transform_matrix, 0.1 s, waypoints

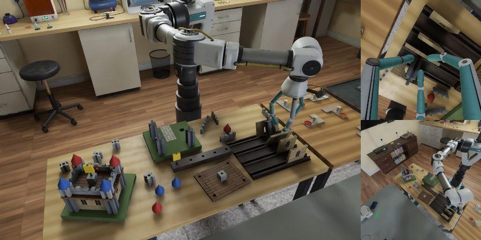R 629 29 108, -4 1 -100, -13 -99 0, 34, tips 0 -23 199, 20 12 199, -20 11 199. Base. Camera 1082 -665 720, -69 38 -61, 51 86 -4
matrix: 0.991 -0.130 -0.040 0.629 -0.130 -0.991 0.005 0.029 -0.040 0.000 -0.999 0.108; gripper: 0.034; thumb: 0.000 -0.023 0.199; index: 0.020 0.012 0.199; middle: -0.020 0.011 0.199
base: 0.000 0.000 0.000

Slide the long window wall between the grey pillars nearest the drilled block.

matrix: 0.965 0.259 -0.050 0.633 0.260 -0.966 0.012 0.028 -0.045 -0.025 -0.999 0.108; thumb: 0.000 -0.024 0.199; index: 0.021 0.012 0.199
base: 0.000 -0.001 0.000
